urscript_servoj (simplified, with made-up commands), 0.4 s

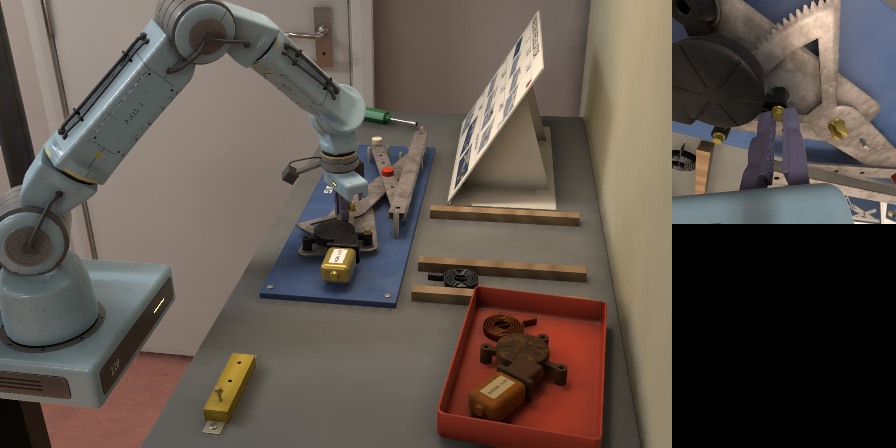R joints -25 40 19 98 -31 53 3, 480 331 55, 0 0 -100, -59 81 0, 8. Torso joints 572. Base. Camera 769 -1006 727, -19 87 -46, 98 20 -4
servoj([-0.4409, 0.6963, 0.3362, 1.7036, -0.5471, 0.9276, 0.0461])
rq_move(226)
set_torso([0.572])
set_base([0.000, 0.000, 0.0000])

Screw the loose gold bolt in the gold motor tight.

servoj([-0.3945, 0.7021, 0.4084, 1.7162, -0.6111, 0.9289, -0.1516])
rq_move(173)
